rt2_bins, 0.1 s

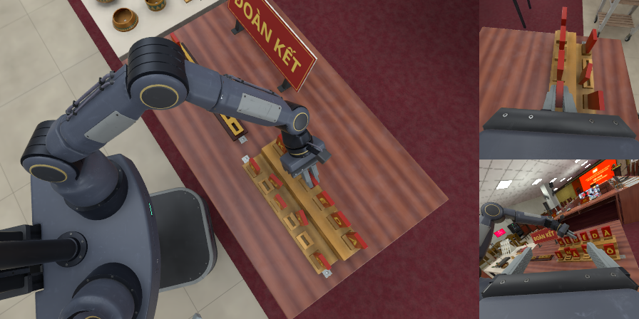R 337 -241 300, 65 75 -7, 68 -62 -39, 110. L 633 26 122, 24 -59 -77, -93 -36 -1, 11. Camera 427 -73 894, 3 26 -97, 97 -23 -3

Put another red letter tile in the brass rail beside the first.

0 128 128 128 128 128 128 0 128 128 131 128 128 128 255
